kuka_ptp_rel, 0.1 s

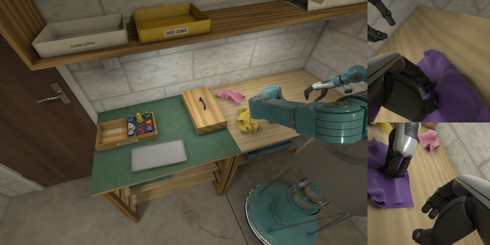R joints 33 63 -48 116 58 -49 6, 427 -249 902, 0 0 -100, 77 64 0, 30, tips 15 24 124, 21 69 125, 4 69 125. L joints 62 7 -87 62 92 -45 -52, 439 -74 813, -1 -3 -100, 7 100 -3, 5, tips 17 -43 119, 20 -60 122, 4 -66 123. Torso joints 361. Base. Camera -122 687 1609, 65 -14 -75, -28 -96 -6

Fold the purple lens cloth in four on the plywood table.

R: GRIP(30.4)
L: PTP_REL {A1 -0.06, A2 -0.08, A3 0.05, A4 -0.19, A5 0.06, A6 -0.01, A7 -0.17}
L: GRIP(13.9)
L: SET_thumb({thumb_x -0.1, thumb_y 3.0, thumb_z 1.2})
L: SET_index({index_x 0.0, index_y -1.9, index_z 1.1})
